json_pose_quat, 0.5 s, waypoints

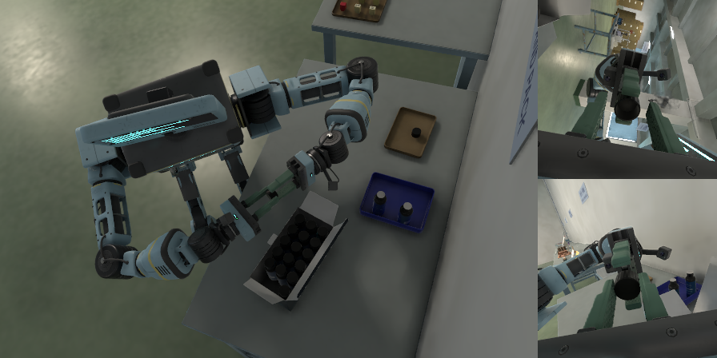R 438 181 1096, -33 94 0, 94 33 -1, 29. L 433 196 1096, 33 -94 0, -1 0 100, 50. Base. Camera 991 154 2136, -50 3 -86, 31 94 -14
{"right": {"position": [0.438, 0.181, 1.096], "rotation": [0.579, -0.411, -0.575, -0.407], "gripper": 0.029}, "left": {"position": [0.433, 0.196, 1.096], "rotation": [0.696, 0.698, 0.118, 0.122], "gripper": 0.050}, "base": [0.000, 0.000, 0.000]}

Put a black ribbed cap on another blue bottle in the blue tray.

{"right": {"position": [0.440, 0.173, 1.096], "gripper": 0.025}, "left": {"position": [0.425, 0.236, 1.091], "rotation": [0.690, 0.702, 0.109, 0.137]}}
